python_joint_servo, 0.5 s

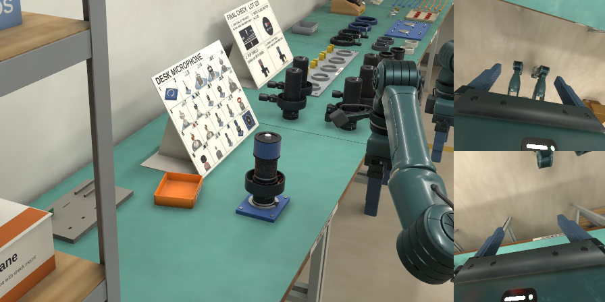R joints -15 130 32 109 -50 88 -145, 374 -302 214, 0 0 -100, 0 100 0, 110. L joints 112 21 -74 82 -71 115 -112, 440 80 267, 0 0 -100, 0 -100 0, 110. Torso joints 249. Base. Camera 307 1068 795, 36 -83 -43, -91 -41 3
right.servo_j([-0.257, 2.263, 0.557, 1.905, -0.873, 1.537, -2.533])
right.gripper.move(0.110)
left.servo_j([1.961, 0.369, -1.300, 1.431, -1.235, 2.010, -1.953])
left.gripper.move(0.110)
torso.move(0.249)
base.move(0.000, 0.000, 0.000)

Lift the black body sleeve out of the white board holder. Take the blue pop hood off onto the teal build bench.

right.servo_j([-0.261, 2.264, 0.557, 1.901, -0.874, 1.535, -2.536])
left.servo_j([1.960, 0.366, -1.302, 1.425, -1.237, 2.010, -1.957])
base.move(0.016, -0.005, -0.014)
